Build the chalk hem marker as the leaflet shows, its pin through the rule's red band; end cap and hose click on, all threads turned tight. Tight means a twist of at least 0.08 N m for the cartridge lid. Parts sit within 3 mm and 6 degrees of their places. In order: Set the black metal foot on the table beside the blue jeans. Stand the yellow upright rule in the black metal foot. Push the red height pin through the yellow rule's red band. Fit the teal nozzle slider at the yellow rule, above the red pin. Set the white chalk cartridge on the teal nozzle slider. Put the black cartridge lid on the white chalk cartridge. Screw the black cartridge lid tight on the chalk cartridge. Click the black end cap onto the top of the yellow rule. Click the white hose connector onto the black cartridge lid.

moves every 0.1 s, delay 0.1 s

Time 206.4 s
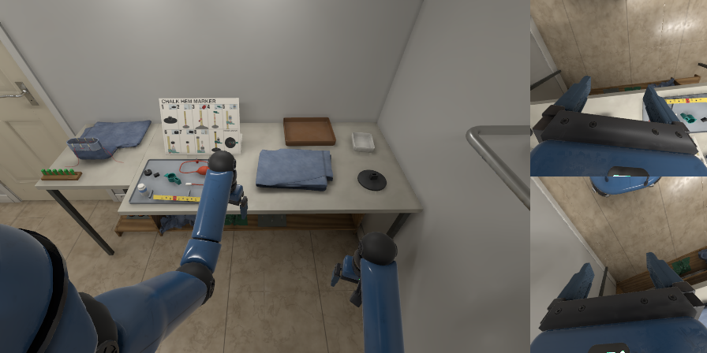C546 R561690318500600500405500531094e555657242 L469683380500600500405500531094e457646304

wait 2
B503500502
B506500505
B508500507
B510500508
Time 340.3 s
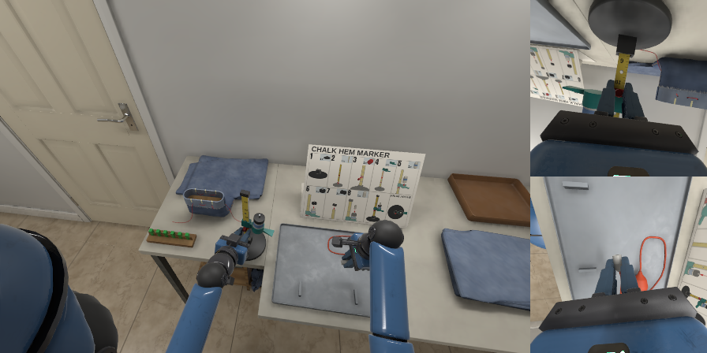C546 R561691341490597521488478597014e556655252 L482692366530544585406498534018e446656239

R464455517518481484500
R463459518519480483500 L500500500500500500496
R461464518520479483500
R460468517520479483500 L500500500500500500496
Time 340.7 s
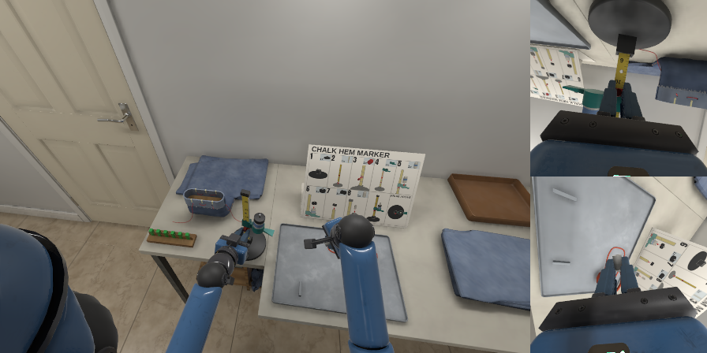C546 R544672349504588547452460578014e550655249 L482692366530544585406498534013e446656239

R459473517520480483500
R459478517520480483500 L501500501
R459483517521479482500
R458489517521479482500 L501500502
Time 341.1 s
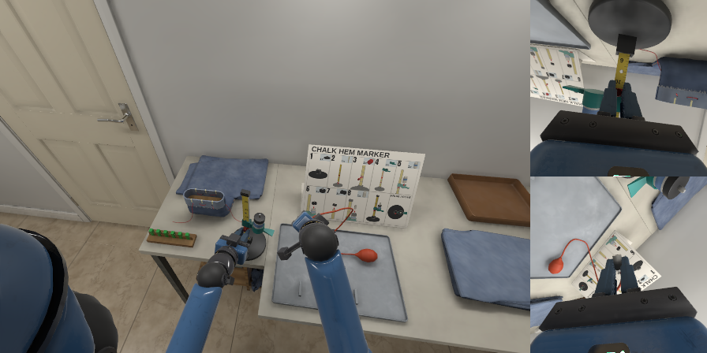C546 R526660357506568573421459545014e546656245 L482692366530544585406498534013e446656239

R457495516520479483500
R457500515520479483500
R459503515519480484500 L500500500501500500500
R463505513517482485500 L499500499502500500500
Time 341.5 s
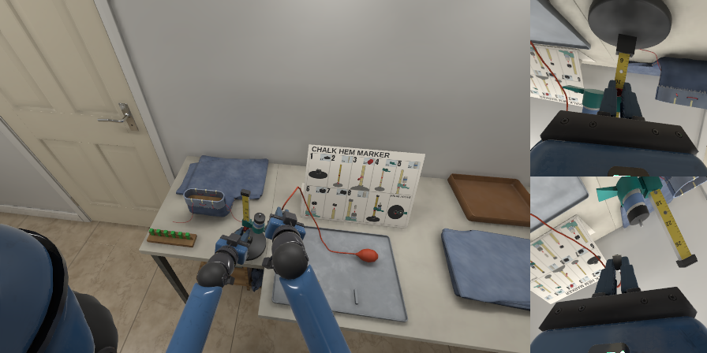C546 R507658364495541591403476505014e545657242 L482692366530544585406498534013e446656239

R472508509513486489500 L500500498
R482511505508491493500
R492507503504496497500 L500500499
hold
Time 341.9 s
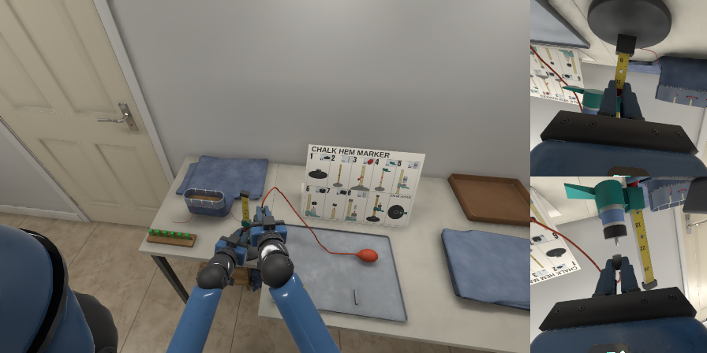C546 R495662367483527595402492485014e544656242 L482692365529543585406498534013e446656238

R501501500
hold
hold
hold
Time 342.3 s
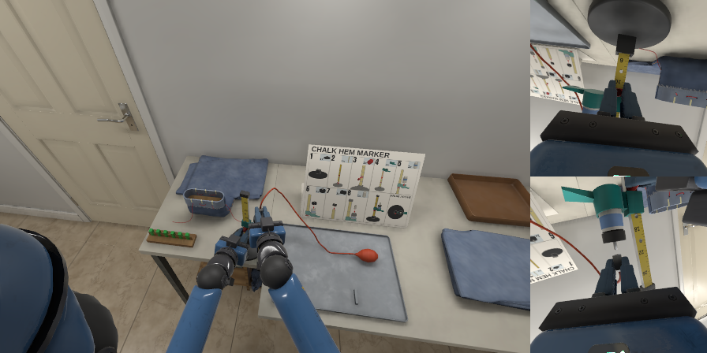C546 R495662367483527595402492484014e544656242 L482692365530543585406498534013e446656238

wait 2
R501501499493497499500
R500503498486495499500
R498503498490496500500
R499504499
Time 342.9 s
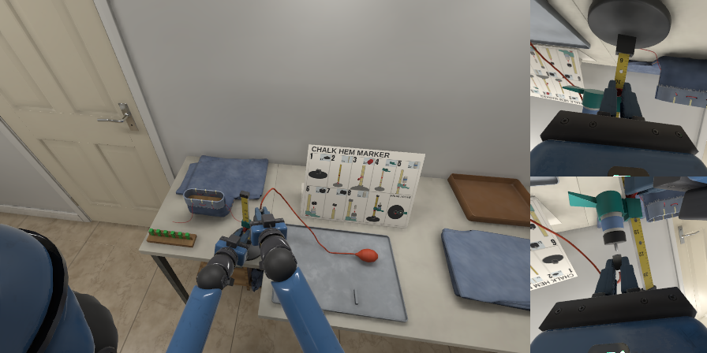C546 R495663367478539590402490481014e544656244 L482692365530543585406498534013e446656238

R500505500
R500504500
R500504499
R500505499
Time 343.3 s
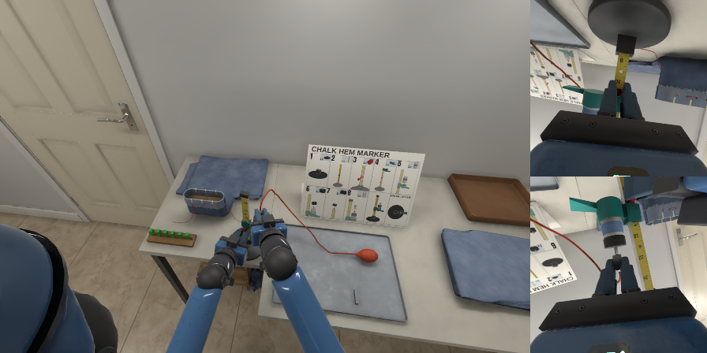C546 R495664367478538590402490480014e544656244 L482692365530543585406498534013e446656238

R500505500
hold
hold
R500498500
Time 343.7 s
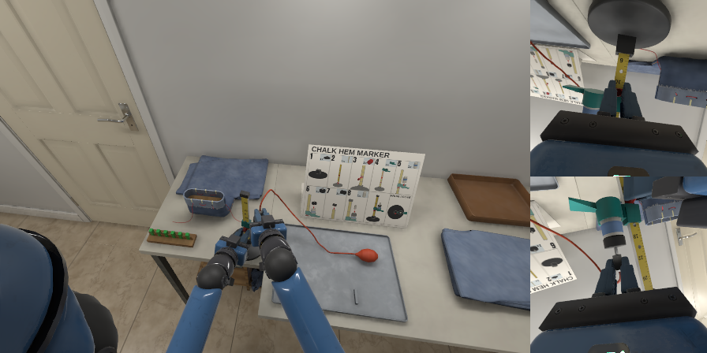C546 R495665367478537590402490480014e544656244 L482692366529543585406498534013e446656238

R500492500
R500491500
hold
hold
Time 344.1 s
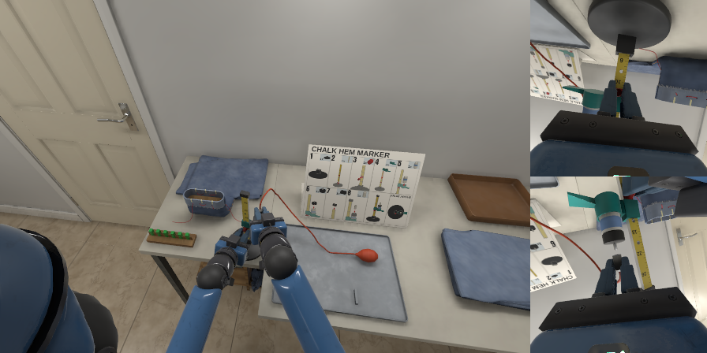C546 R495662366478539590402490481014e544656244 L482692365530543585406498534013e446656238

hold
R500502501498500498500
R499504502496500497500
R499504502
R499504500
